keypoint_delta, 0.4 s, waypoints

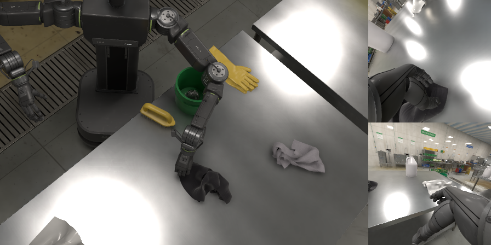R -322 1586 827, 57 81 -11, 1 -14 -99, 81, tips 13 -10 103, 18 89 104, 3 90 105, -11 90 102, -24 88 86. L 229 1773 698, 15 96 22, 33 -26 91, 34, tips 13 -16 104, 18 -63 105, 4 -62 105, -10 -63 103, -23 -65 92. Camera 1811, 12 89 45, 99 -13 0

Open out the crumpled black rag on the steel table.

R500500500t500500500i500500500m500500500r500500500l500500500 L503519509496500501498500500t500500500i500500500m500500500r500500500l500500500
